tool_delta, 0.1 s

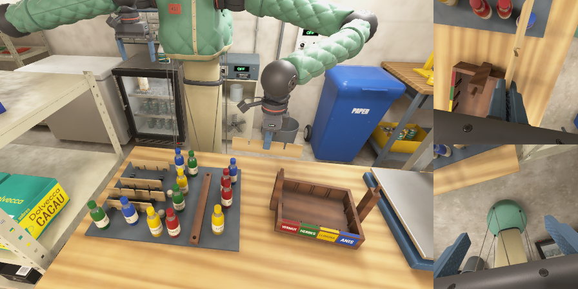R -309 245 856, 0 100 0, -98 0 18, 110. L 152 406 508, 0 100 0, 21 0 98, 3. Base. Camera 643, 0 62 78, 100 1 0

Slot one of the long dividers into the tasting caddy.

R500500500 L445493494500499502497 B500500500
